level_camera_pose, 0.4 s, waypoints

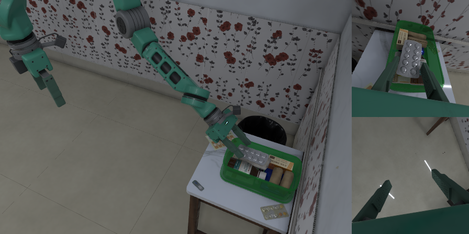R -341 501 605, 12 99 0, 68 -8 -73, 104. L 232 743 602, 69 58 -44, -53 0 -85, 53. Base. Camera 1289, 0 70 71, 100 0 0
R415625401512599500568492427104 L558686400569558456447500415053 B500500500

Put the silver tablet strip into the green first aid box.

L558686400569558456447500415068
